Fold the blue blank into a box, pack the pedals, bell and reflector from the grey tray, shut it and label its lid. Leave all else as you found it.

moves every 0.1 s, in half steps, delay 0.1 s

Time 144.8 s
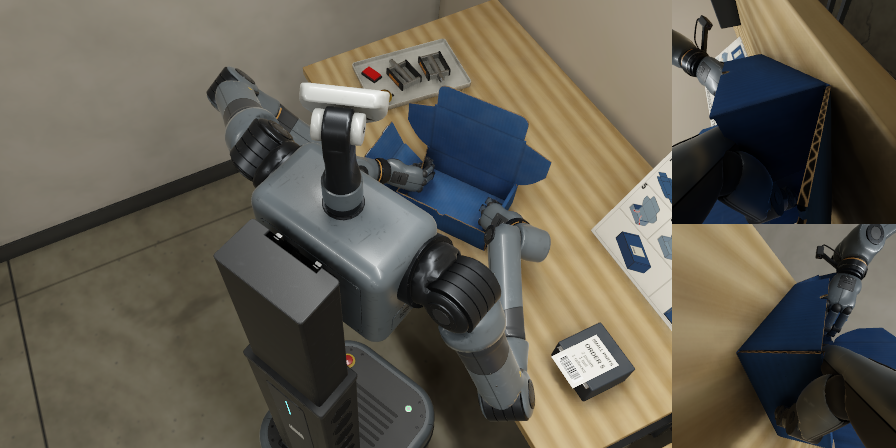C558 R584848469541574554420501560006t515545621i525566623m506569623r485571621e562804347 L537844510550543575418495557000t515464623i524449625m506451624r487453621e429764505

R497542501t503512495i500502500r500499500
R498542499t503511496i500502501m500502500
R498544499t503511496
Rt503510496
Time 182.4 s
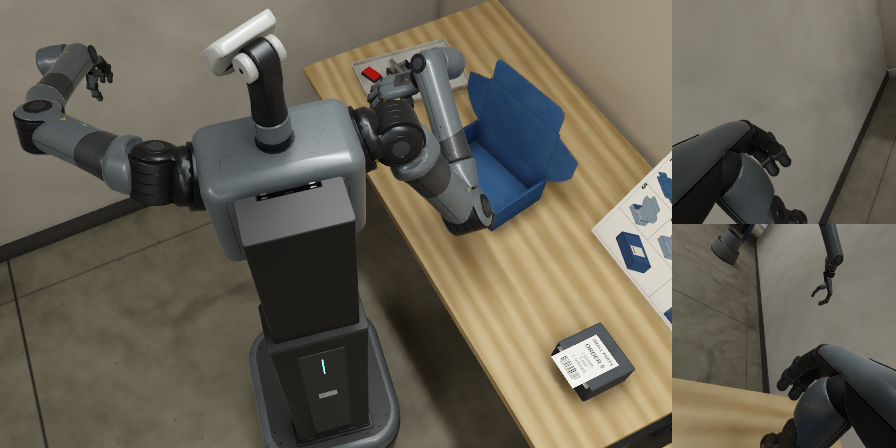C558 R519817535494599515401492513050t517514624i527580625m506580625r484580621e553799446 L323820570500600501492501400050t516486623i527420624m506420625r484420621e341742465

R504502502 L504500505 B501501457
L504496500500502500500 B502501450
L503496499 B502501444
B502501438
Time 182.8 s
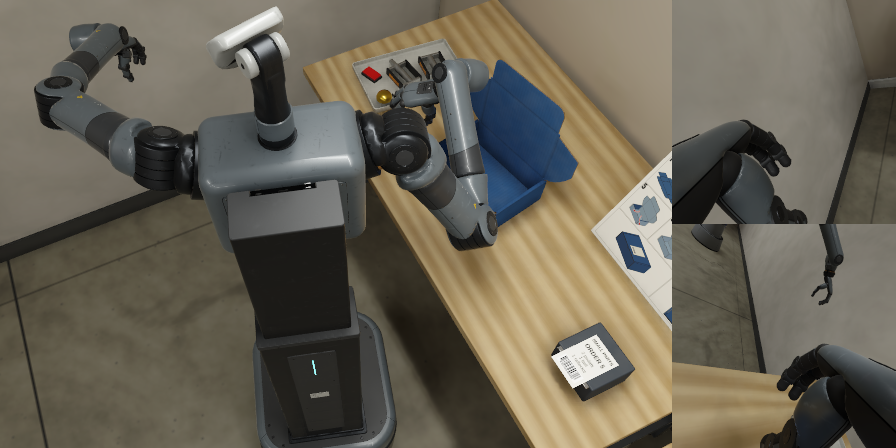C558 R533818528496599516404492526050t517514624i527580625m506580625r484580621e555799435 L344820588500600500478500402050t516486623i527420624m506420625r484420621e348742480

R500500500 L502502501 B502501432
B502501427
L503498499 B502501423
L503498499 B502501419
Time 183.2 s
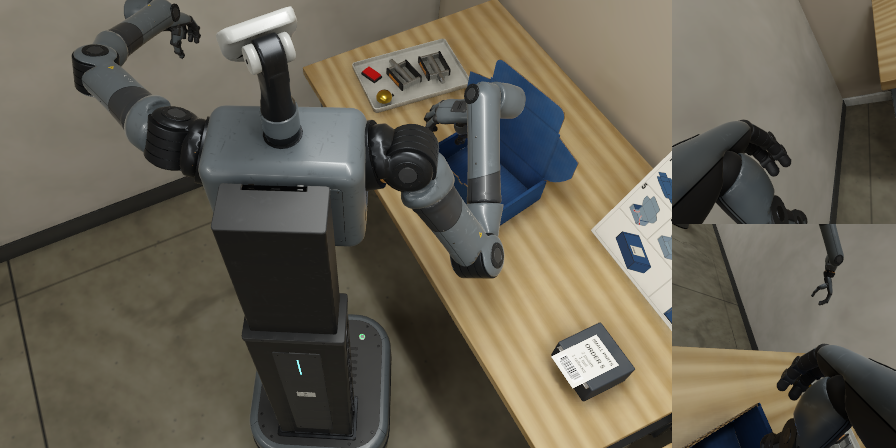C558 R553818512499599516411492545050t517514624i527580625m506580625r484580621e556799418 L380820610500600500459500409050t516486623i527420624m506420625r484420621e361742502

B502501417
B503501415
L500500500 B503501415
B503501414
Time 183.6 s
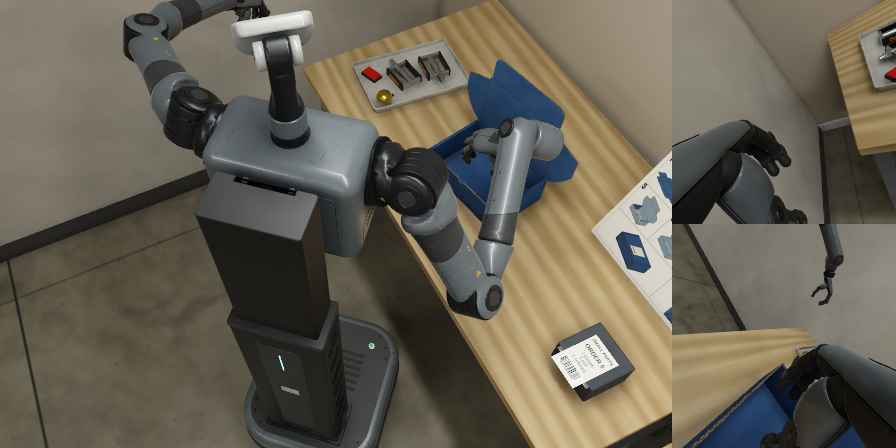C558 R573818488503599516425492565050t517514624i527580625m506580625r484580621e552799396 L428820625500600500438500421050t516486623i527420624m506420625r484420621e383742525

R501500498 B503501414
B503501416
B503501419
B503501423
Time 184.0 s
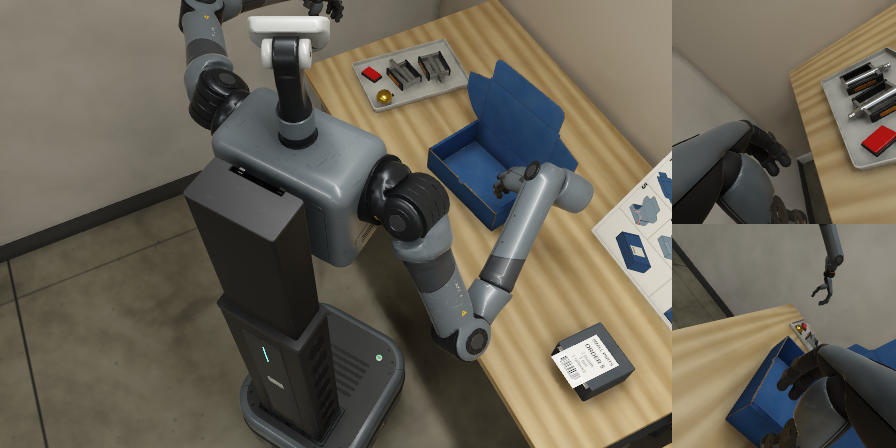C558 R586818460507599515443491582050t517514624i527580625m506580625r484580621e543799376 L480820628500600500421500439050t516486623i527420624m506420625r484420621e411742542

B503501428
B503501432
B502501437
B502501443
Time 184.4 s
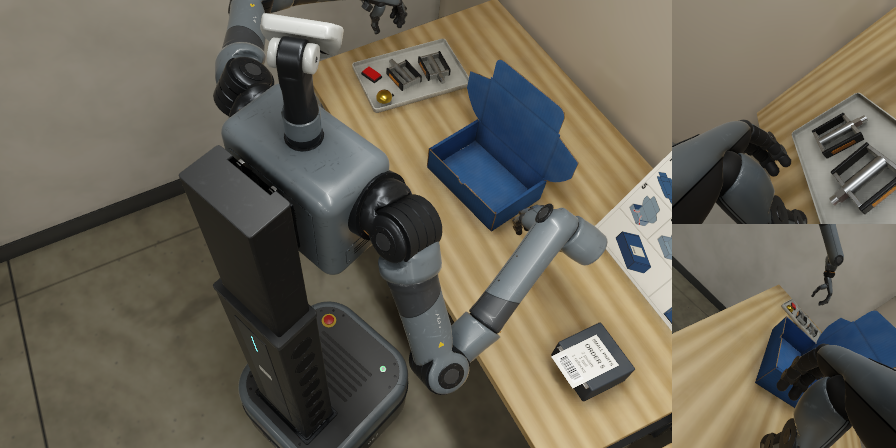C558 R591818434510599513461491592050t517514624i527580625m506580625r484580621e531799361 L522820621500600500410500457050t516486623i527420624m506420625r484420621e439742551

R499498502 L497498501 B502501451
B502501459
L496500503 B502501467
L497502501 B502501475
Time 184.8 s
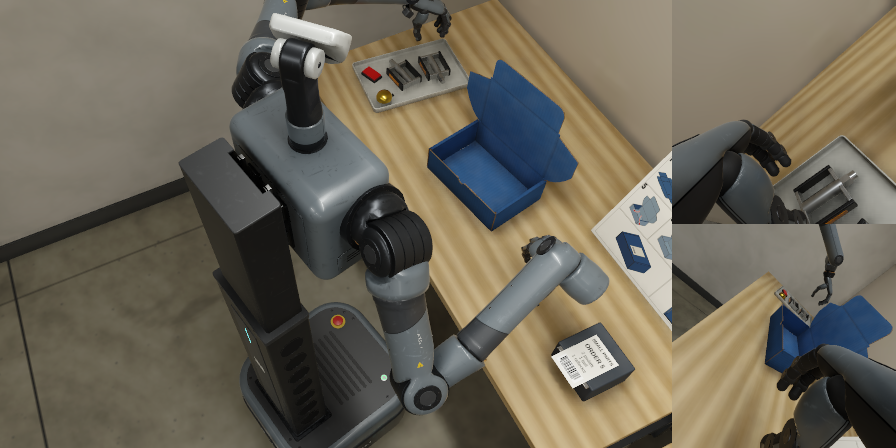C558 R591818417512599512475491596050t517514624i527580625m506580625r484580621e521799351 L550820611500600500404500470050t516486623i527420624m506420625r484420621e458742554

L497500501 B502501483
R499500502 L496500500 B501501490
hold
hold
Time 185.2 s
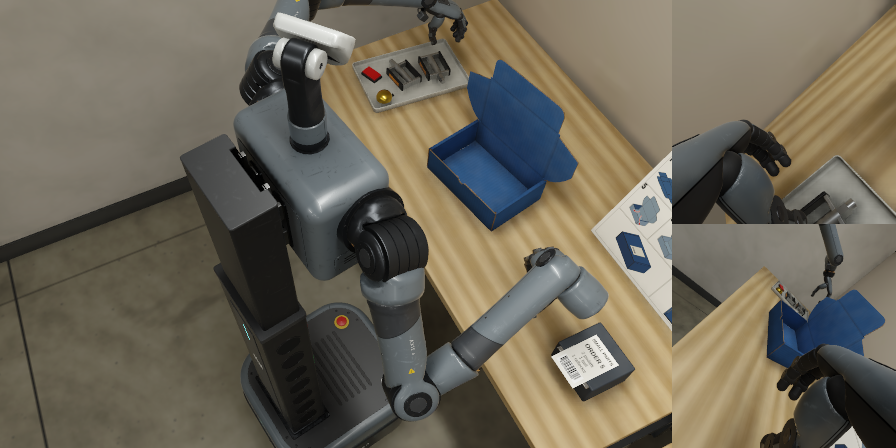C558 R591818411512599511479491597050t517514624i527580625m506580625r484580621e517799348 L558820608500600500403500475050t516486623i527420624m506420625r484420621e466742555

hold
hold
hold
hold
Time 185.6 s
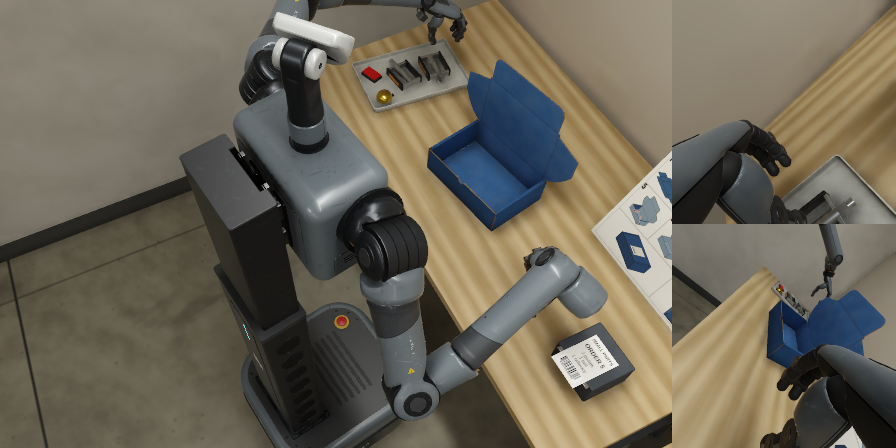C558 R591818412512599511479492597050t517514624i527580625m506580625r484580621e517799349 L557820608500600500403500475050t516486623i527420624m506420625r484420621e465742555

hold
B500500500
Lt500503501i500496501m500498500r500501500
Lt500511501i501489501m500492501r501513496
Lt500520500i502481500m500482501r502530480
Lt501522498i502481499m500477500r503538457
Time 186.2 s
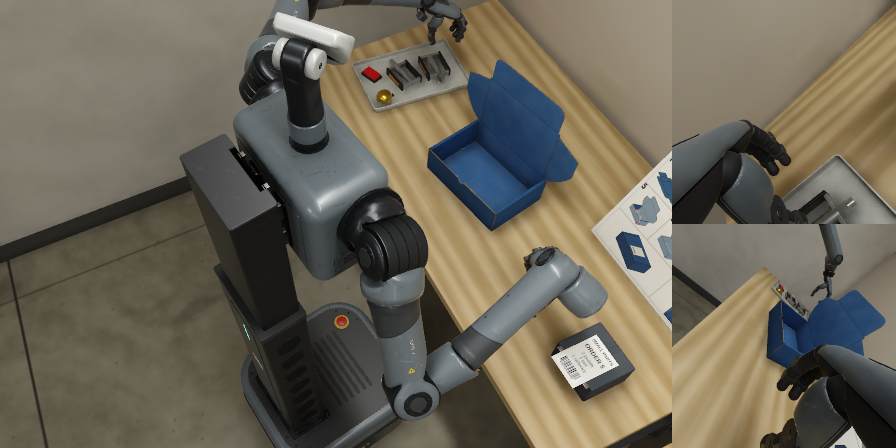C558 R591818412512599511479492597050t517514624i527580625m506580625r484580621e518799349 L557820608500600500403500475057t516490624i527416625m506418625r485423620e465742555

Lt501517498m500481499r501526453
Li501492498r500511470
Lt500503499
Lr500500495
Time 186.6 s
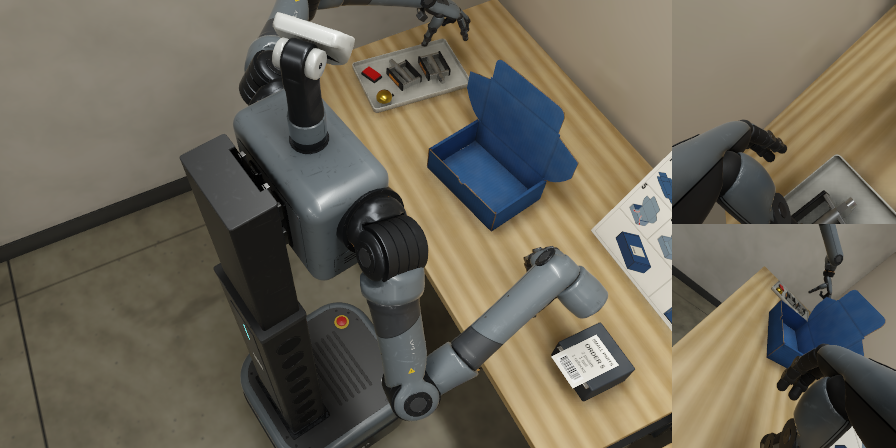C558 R591818412512599511479492597050t517514624i527580625m506580625r484580621e518799349 L557820608500600500403500475096t517513622i529397624m506394625r487460572e465742555

hold
hold
hold
hold
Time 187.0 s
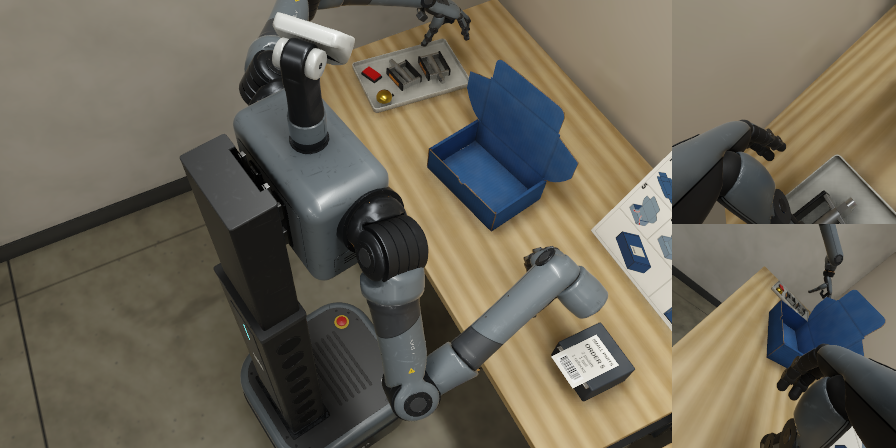C558 R591818412512599511479492597050t517514624i527580625m506580625r484580621e518799349 L557820608500600500403500475096t517513622i529394623m506393625r487460567e465742555

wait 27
L495522509500498500500t500493502i499507502m500504500
L489546517m500505500
L487558520500498500500m500505500
L489554521500498500500i500501500m500501500
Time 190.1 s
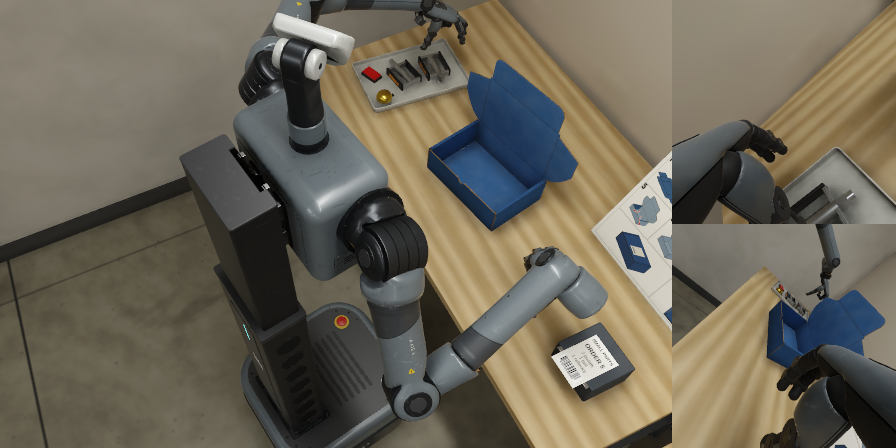C558 R591818412512599511479492597050t517514624i527580625m506580625r484580621e518799349 L556826610500600500404500474092t517507623i528400625m506397625r487460567e467745554

L493532512500498500500t500493502i500504501m500504501r500500499
L496510503t500501500i500500499m500502500
Lt500496501i500503500m500504500
Lt500485502i500508501m500509500r500500498
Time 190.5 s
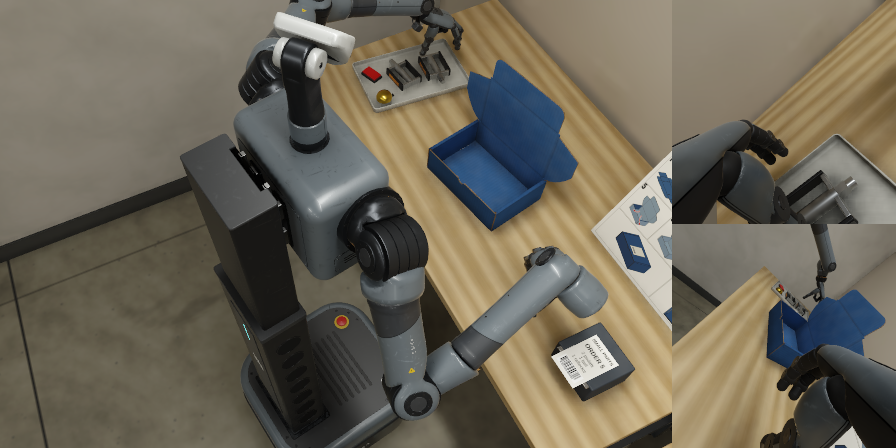C558 R591818412512599511479492597050t517514624i527580625m506580625r484580621e518799349 L555832612500600500404500473085t517504625i528403625m506400625r487460566e470751553

L500506500t500501500i500499500m500501500r500500501
L496536503m500498500r500500501
L494566503t500510498
L495570502t500505498
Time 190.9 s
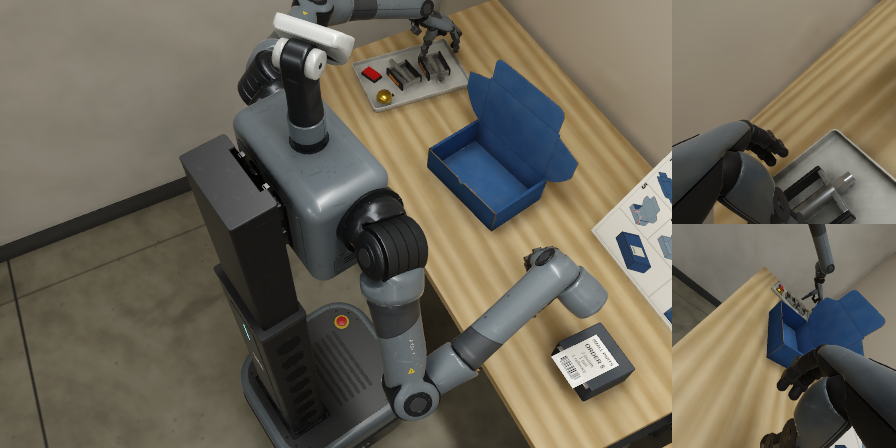C558 R591818412512599511479492597050t517514624i527580625m506580625r484580621e518799349 L554837612500600500404500473083t517502625i528403625m506402625r487460567e471753552

L499556502i500499500
L502544501
L500538500
L498524499
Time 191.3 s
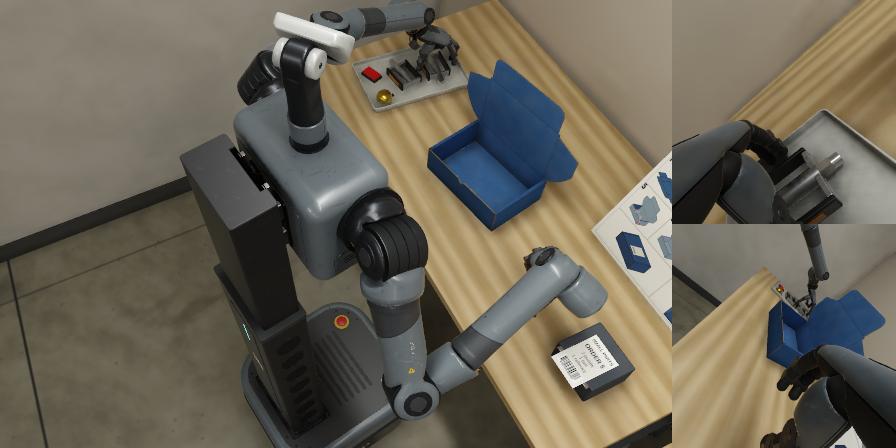C558 R591818412512599511479492597050t517514624i527580625m506580625r484580621e518799349 L554849613500600500404500473088t517505623i528401625m506401625r487460567e480762546

hold
hold
hold
Lt500496501i500502500m500503501
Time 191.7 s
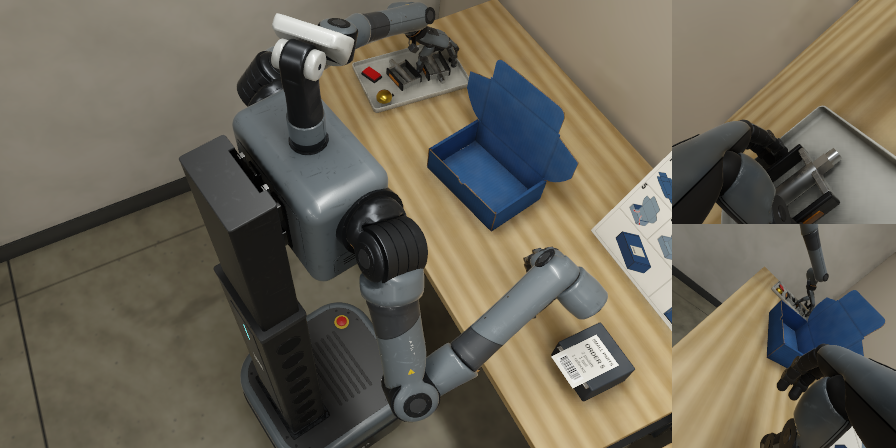C558 R591818411512599511479491597050t517514624i527580625m506580625r484580621e518799349 L554850613501600501404501473088t517506623i528401625m506402624r487460567e485764542

Lt500494501i500504500m500506501
Lt500494500
Lt500498500i500504500
Lt500502500i500504500m500505500
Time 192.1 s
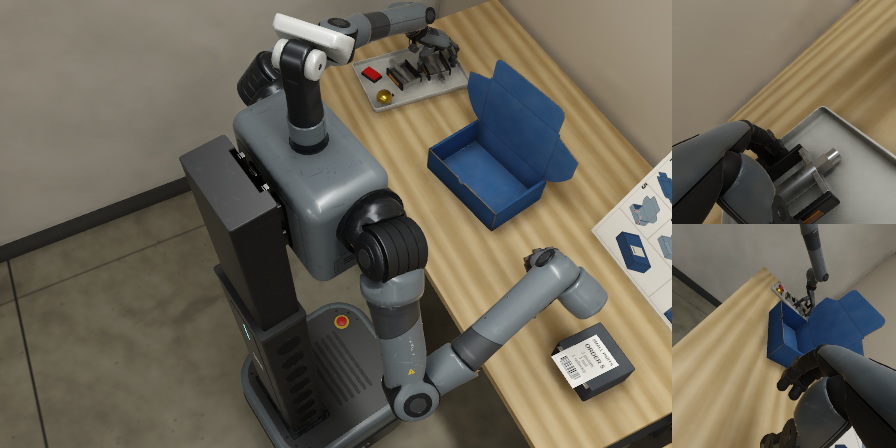C558 R591818411512599511479491597050t517514624i527580625m506580625r484580621e518799349 L554850613501600501404501473081t517502624i528405625m506403624r487460567e485764542

Lm500505500
Li500504500m500500501
Li500504500m500499501
hold
Li500504500
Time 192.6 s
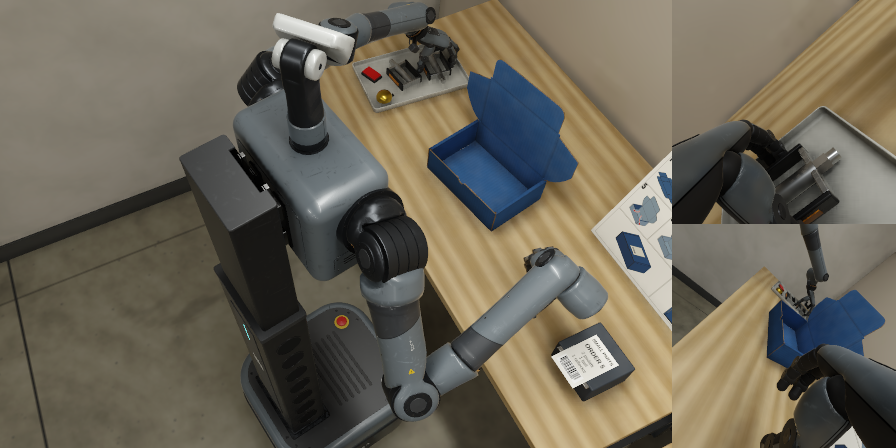C558 R591818411512599511479491597050t517514624i527580625m506580625r484580621e518799349 L554850613501600501404501473080t517504624i527410625m506404624r487460567e485764542

Li500504500
Li500504500
Li500504500
Li500504500
Li500499500m500501500
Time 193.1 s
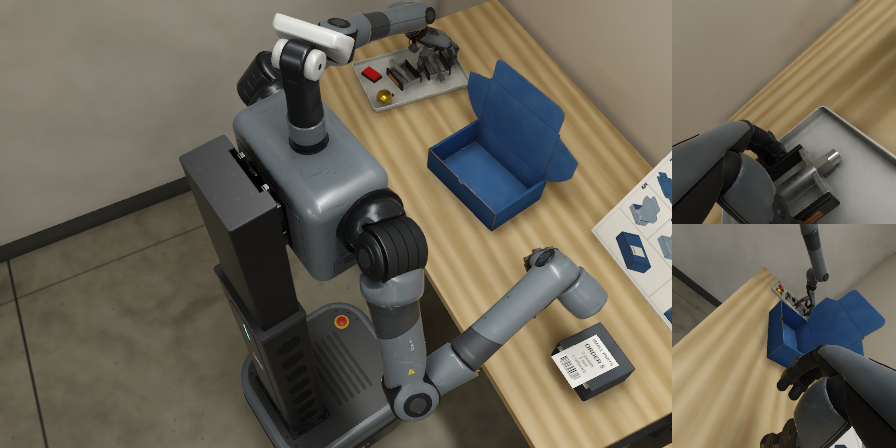C558 R591818411512599511479491597050t517514624i527580625m506580625r484580621e518799349 L554850613501600501404501473078t517504624i527415625m506404624r487460567e485764542

Lt500493501i500502500m500504500r500500499
Lt500486502i500505500m500508501r500500497
Lt500480501i499508499m500511500
Lt501482501i499509499r500500497
Lt501483501i499511499r500500497
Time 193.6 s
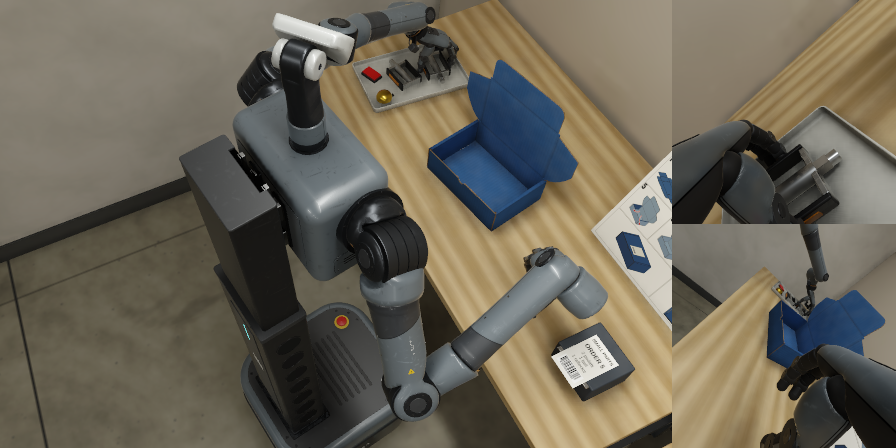C558 R591818411512599511479491597050t517514624i527580625m506580625r484580621e518799349 L554849613501600501404501473073t516500624i527416625m506407624r487460564e485764542

Lt502483500i499514499r500500497
Lt502483500i499515499r500500497
Lr500500497
hold
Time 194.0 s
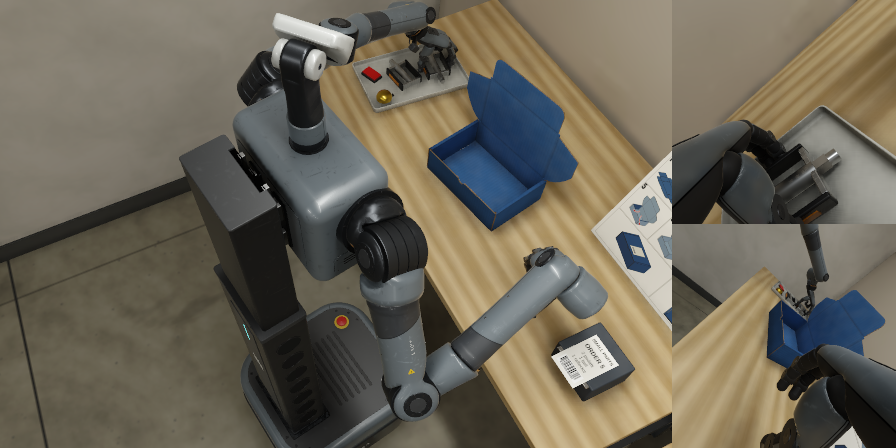C558 R591818412512599511479491597050t517514624i527580625m506580625r484580621e518799349 L554850613500600500404500473068t516499624i527415625m506412624r487460561e485764542

Lt502482500i499516498m500503500r500499497
hold
hold
Lt503481500i499515499r500499499
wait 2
L500504500i499513499m500502501r500499499
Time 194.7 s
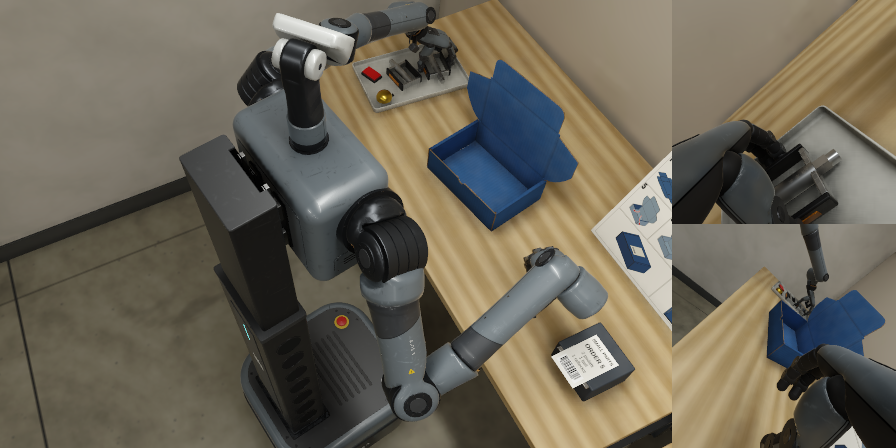C558 R591818412512599511479491597050t517514624i527580625m506580625r484580621e518799349 L554850613500600500404500473068t516499624i527416625m506413624r487458557e485764542

L500488500
L500470500i499516498e438466539
L496446500e440444543
L497426496e448438538
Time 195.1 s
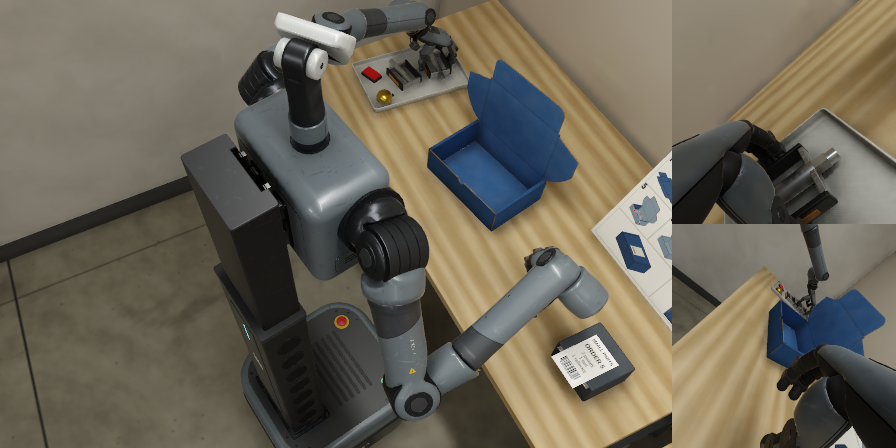C558 R591818412512599511479492597050t517514624i527580625m506580625r484580621e518799349 L554847613500600500404500473067t516498624i527415625m506414625r486457556e479761546

L497418496
L499424497
L500452500
L500482500
